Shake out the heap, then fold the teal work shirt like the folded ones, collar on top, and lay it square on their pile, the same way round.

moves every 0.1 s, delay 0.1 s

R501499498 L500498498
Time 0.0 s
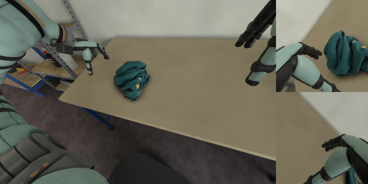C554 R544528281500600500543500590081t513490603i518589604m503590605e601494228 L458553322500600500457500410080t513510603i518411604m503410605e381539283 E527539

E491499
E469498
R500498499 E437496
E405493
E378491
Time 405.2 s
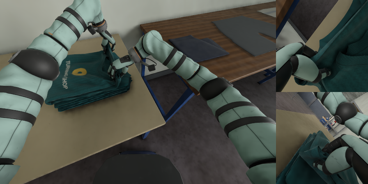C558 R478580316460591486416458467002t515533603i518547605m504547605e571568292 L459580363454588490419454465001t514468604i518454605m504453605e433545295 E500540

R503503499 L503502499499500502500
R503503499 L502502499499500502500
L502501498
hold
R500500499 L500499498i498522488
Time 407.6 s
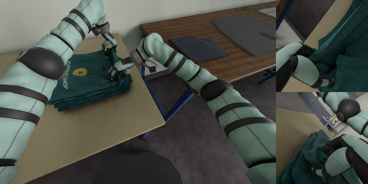C558 R479582316460591486416458467018t513526603i518556605m504557605e572570291 L460582364451586489420450466028t513481604i518441605m503440605e437545295 E500540

Rt499498501i500501500
Rt500497501
Ri500502501
Ri500501501m500500501
Rt500499500
hold
Rm500499500
R501498499
R502498500501501500500 L502498497
R504498500501501499500 L504498498501500499500
R506498501501500498500 L506498499502500499500
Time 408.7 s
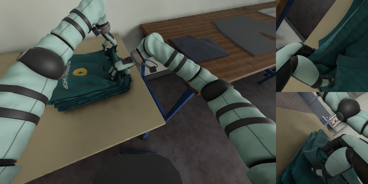C558 R479582317460591487415458467020t513524604i518557605m504556605e572570291 L461582364451586489420450465028t513481604i518441605m503440605e437545295 E500540

R507498501501500498500 L508498500502500498500
R508498502501500497500 L509497500502500498500
R509497502501500497500 L509497500503500498500
R509496502502500496500 L509497500503500497500
R508496501502500496500 L508496500503500497500
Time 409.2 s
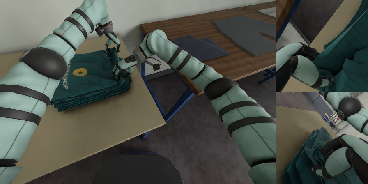C558 R484582318465593489413463466020t513524604i518557605m504556605e575567291 L465582365454589493419455463028t513481604i518441605m503440605e439545295 E500540

R507495501502500495500 L508495500503501496500
R506494502502500495500 L507494500504501495500
R506492501502500495500 L506492499504501495500
R505491500502500495500t500496501i500502500m500503500 L504491499503501495500
R504490500501500496500t500495501i500503500m500504500 L504490499503501495500
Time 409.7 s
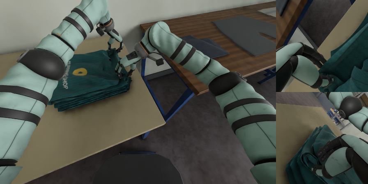C558 R488579320474596493410473465020t513524604i518557605m504556605e576562292 L469579367461592499415464462028t513481604i518441605m503440605e437545295 E500540

R503490500501500497500 L504490499503501495500
R503490500501500496500 L503490499502500496500
R502490500501500496500 L503490499502500496500
R502490499502500497500 L502490498502501496500
R501491498502500498500 L501491498502501497500
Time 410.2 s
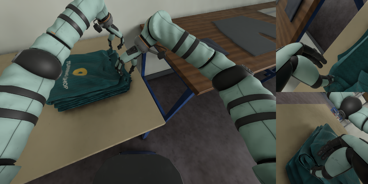C558 R489575320480598495409480465028t513519605i518560605m504559605e576556294 L471575367469595504412473462028t513481604i518441605m503440605e435545295 E500540

R501494499501500498500 L501493498
R501496499 L500496498501500499500
R500497499 L500497498
L500498498
hold
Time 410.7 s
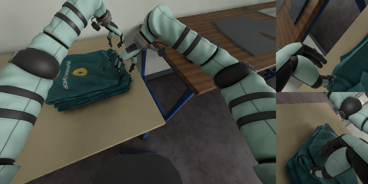C558 R489573320483598496408482465028t513519605i518560605m504559605e576554294 L472573368472596506411476462028t513481604i518441605m503440605e433545295 E500540

hold
R499498498t500499500i500501500m500501500 L499498497t500501500i500499500m500499500
R498498497499500501500 L497499497499500501500
R497499496499500502500 L494499496
R496499496499500503500 L493498495499500501500
R494499495499500503500e498502500 L492499495498500502500
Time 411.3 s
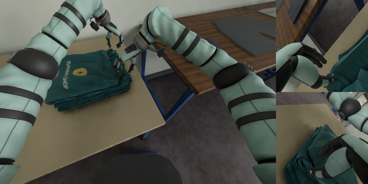C558 R488573319481598495409480465029t513519605i518561605m504560605e575554294 L470573367471595504411474462030t513482604i518440605m503439605e432545295 E500540

R494499494499500503500 L491499495498499502500
R494499494499500503500 L491499495498499502500
R494500495499500503500 L491499495498500502500
R494500495499500504500 L491499495498500502500
R494500494498500504500 L492500494498500502500
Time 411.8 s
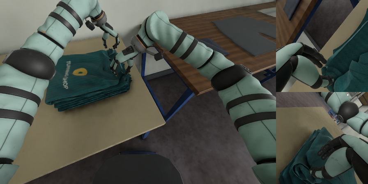C558 R485573317475597493410474465029t513519605i518561605m504560605e575556294 L465573365467594501412470462030t513482604i518440605m503439605e430545294 E500540

R494500494498500504500 L492500494497500503500
R494501495498500505500 L491500495497499503500
R494502495498500506500 L492501495497499503500
R495502495498500506500 L493503495496499504500
R496504495498500504500 L495505496497500503500
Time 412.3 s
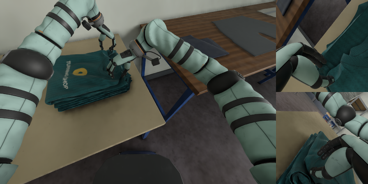C558 R481574315466593489413464466029t513519605i518561605m504560605e574561293 L460575363462592495415463463030t513482604i518440605m503439605e429544294 E500540

R498506496499500503500 L498507496498500502500
R499507497 L499508497
R499506498500500502500 L499508497
R499506498499500502500 L499508497499500501500
R499506497499500502500 L498508497
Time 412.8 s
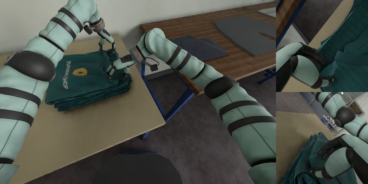C558 R479578314461591487415459467029t513519605i518561605m504560605e574566292 L459579362460591492416459464030t513482604i518440605m503439605e429546294 E500540

R498505497 L497506497
R496503497 L496504496500500501500
R495501497 L495501496
R496500497 L495500496
hold
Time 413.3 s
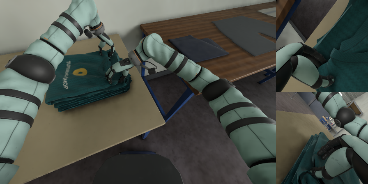C558 R477581313460591486415458467030t513519605i518561605m504560605e573569291 L457582362458590491416458465030t513482604i518440605m503440605e428548294 E500540

hold
hold
R500500499500500501500 Lm501500501
R499501499t500499499
R499501499
R499501498500499500500
